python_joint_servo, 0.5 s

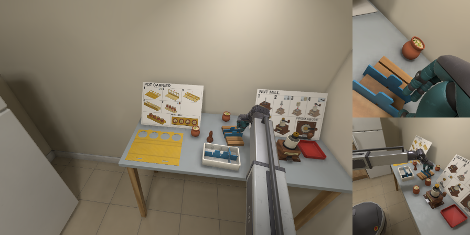R joints 14 90 238 15 -56 -24, 853 -146 888, -1 0 -100, 99 11 -1, 21, tips 15 30 122, 24 65 123, 6 66 123, -9 31 78, -18 32 70. Torso joints 584. Camera 41 178 1577, 79 7 -61, 9 -100 0
arm.servo_j([0.245, 1.577, 0.238, 0.253, -0.984, -0.426])
arm.gripper.move(0.021)
arm.move_thumb(0.015, 0.030, 0.122)
arm.move_index(0.024, 0.065, 0.123)
arm.move_middle(0.006, 0.066, 0.123)
arm.move_ring(-0.009, 0.031, 0.078)
arm.move_little(-0.018, 0.032, 0.070)
torso.move(0.584)

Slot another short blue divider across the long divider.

arm.servo_j([0.245, 1.533, 0.238, 0.261, -0.942, -0.438])
arm.gripper.move(0.011)
arm.move_thumb(0.015, 0.035, 0.122)
arm.move_index(0.024, 0.061, 0.123)
arm.move_middle(0.006, 0.061, 0.123)
